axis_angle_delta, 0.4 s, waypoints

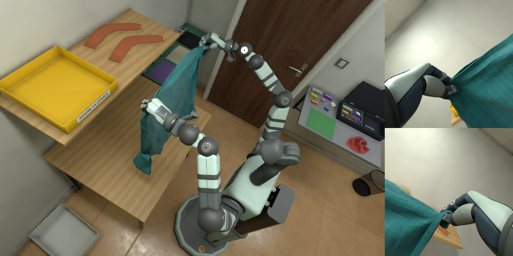R 616 -257 775, 63 39 -67, 75 -9 66, 0, tips 12 33 105, 18 41 105, 4 41 105, -10 39 102. L 557 174 784, 71 -13 -69, -70 -11 -70, 0, tips 12 -31 105, 18 -42 106, 3 -41 106, -11 -38 103. Base. Camera 252 547 1429, 17 -53 -83, -80 -57 20

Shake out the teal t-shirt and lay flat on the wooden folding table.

right position: 0.0 -0.8 0.0; rotation: -0.24 -0.56 -0.79 0.1; thumb: 0.7 3.6 -2.1; index: -0.4 -2.1 -1.2; middle: 0.0 -1.0 -0.6; ring: 0.0 0.0 0.0
left position: -0.1 0.7 0.1; rotation: 0.57 -0.32 0.76 0.1; thumb: 0.5 -3.8 -2.2; index: -0.3 2.4 -1.3; middle: 0.2 1.2 -0.7; ring: 0.0 -0.1 0.0
